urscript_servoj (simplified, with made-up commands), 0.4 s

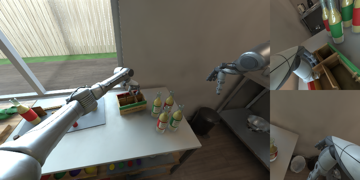R joints 45 86 -30 101 -108 73 -140, 606 -434 1132, 0 1 -100, 98 -20 -1, 104, tips 9 -10 133, 25 112 135, 7 113 135, -11 113 131. L joints 68 16 -50 47 79 -65 -38, 779 17 895, -6 9 -99, -32 94 10, 19, tips 16 -33 134, 25 -68 135, 7 -68 135, -11 -44 72. Torso joints 780. Base. Camera 142 -2 1488, 76 1 -65, 1 -100 0
right: servoj([0.7830, 1.5042, -0.5198, 1.7704, -1.8936, 1.2700, -2.4486])
right: rq_move(0)
right: set_thumb([0.009, -0.010, 0.133])
right: set_index([0.025, 0.112, 0.135])
right: set_middle([0.007, 0.113, 0.135])
right: set_ring([-0.011, 0.113, 0.131])
left: servoj([1.1816, 0.2725, -0.8791, 0.8207, 1.3858, -1.1361, -0.6548])
left: rq_move(209)
left: set_thumb([0.016, -0.033, 0.134])
left: set_index([0.025, -0.068, 0.135])
left: set_middle([0.007, -0.068, 0.135])
left: set_ring([-0.011, -0.044, 0.072])
set_torso([0.780])
set_base([0.000, 0.000, 0.0000])

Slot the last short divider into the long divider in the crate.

left: servoj([1.1928, 0.3031, -0.8776, 0.8831, 1.3859, -1.1631, -0.6048])
left: rq_move(198)
left: set_thumb([0.016, -0.031, 0.134])
left: set_index([0.025, -0.071, 0.135])
left: set_middle([0.007, -0.071, 0.135])
left: set_ring([-0.011, -0.043, 0.072])
set_base([0.000, 0.000, -0.0001])
